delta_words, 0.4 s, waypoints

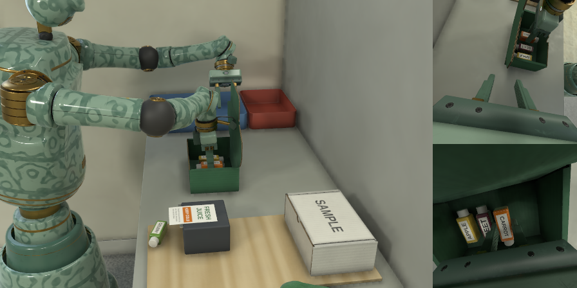R -26 664 1289, 7 100 0, 9 -1 -100, 28. L 31 551 1524, 6 82 -57, -100 0 -10, 44. Base. Camera 714, 0 42 91, 100 1 0

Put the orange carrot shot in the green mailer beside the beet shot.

R down 22 near 1 tipaway 0 close 3 L right 0 tipaway 0 B500500500
